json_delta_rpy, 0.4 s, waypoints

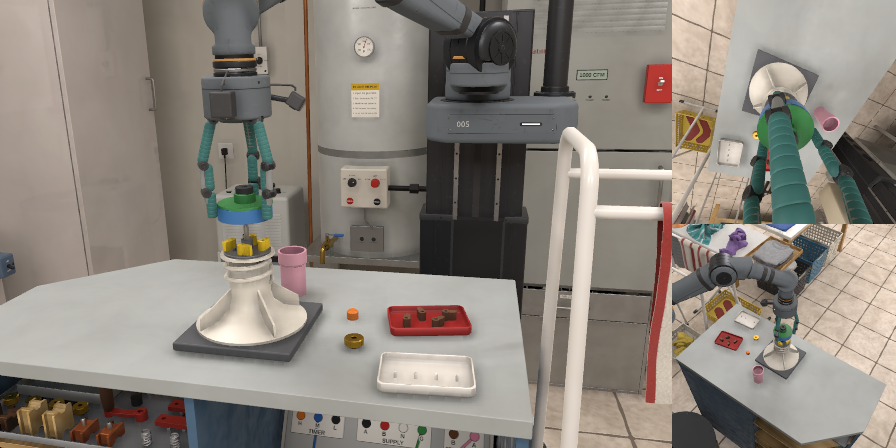R 551 -341 211, 0 0 -100, -44 -90 0, 84. Camera 1385 13 436, -93 -23 -28, -24 97 -2

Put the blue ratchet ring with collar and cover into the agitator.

{"arm": {"position": {"x": -0.4, "y": 0.1, "z": -3.4}, "rotation": {"roll": -0.1, "pitch": -0.1, "yaw": 0.5}, "grip": 0.61}}
